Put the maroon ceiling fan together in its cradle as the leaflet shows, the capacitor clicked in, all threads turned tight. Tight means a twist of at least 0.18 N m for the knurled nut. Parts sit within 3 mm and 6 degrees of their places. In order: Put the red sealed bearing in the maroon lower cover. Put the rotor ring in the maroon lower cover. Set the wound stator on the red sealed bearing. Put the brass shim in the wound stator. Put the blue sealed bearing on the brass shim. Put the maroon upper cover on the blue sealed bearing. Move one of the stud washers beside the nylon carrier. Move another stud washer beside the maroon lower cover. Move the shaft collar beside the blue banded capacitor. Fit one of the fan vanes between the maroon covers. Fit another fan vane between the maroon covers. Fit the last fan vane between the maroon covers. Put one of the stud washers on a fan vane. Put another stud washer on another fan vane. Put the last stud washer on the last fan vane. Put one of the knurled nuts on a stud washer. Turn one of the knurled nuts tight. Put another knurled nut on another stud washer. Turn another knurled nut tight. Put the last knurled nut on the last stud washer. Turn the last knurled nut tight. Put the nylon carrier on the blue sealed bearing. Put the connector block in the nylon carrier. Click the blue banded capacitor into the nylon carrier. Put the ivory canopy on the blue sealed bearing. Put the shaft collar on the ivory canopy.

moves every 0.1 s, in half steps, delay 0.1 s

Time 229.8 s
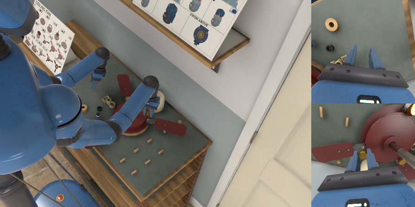C551 R512844506500600500405500531024e472786438 L434853560472596495484501599038e399794503

R499518498
R499516498
R500512500
R500510500
R500508500
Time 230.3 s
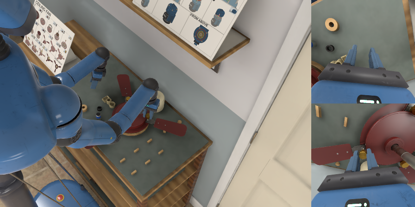C551 R512849506500600500405500532024e472786438 L434853560472596495484501599038e399794503

R500506500
R500504500
R498504501
hold
R499500498
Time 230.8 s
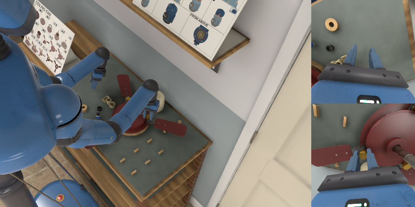C551 R512850506500600500405500532024e472786438 L434853560472596495484501599038e399794503

hold
hold
R500498500
R500498500500508500500
R500498500500544500500
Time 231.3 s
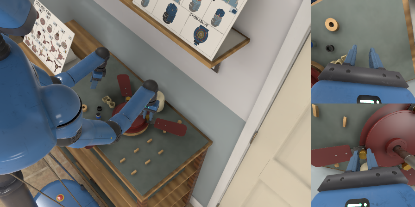C551 R512851506500600500406500534024e472786438 L434853560472596495484501599038e399794503

R500498500500582500500
R500498500500600500500
R500498500500602500500
R500498500500602500500
R500498500500602500500
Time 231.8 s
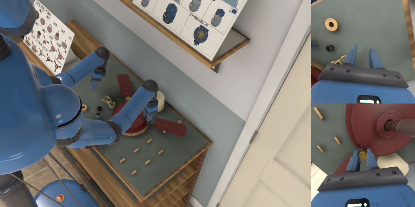C551 R512851506500600500467500594024e472786438 L434853560472596495484501599038e399794503

R500498500500604500500
R500498500500602500500
R500498500500602500500
R500498500500604500500
R500498500500604500500
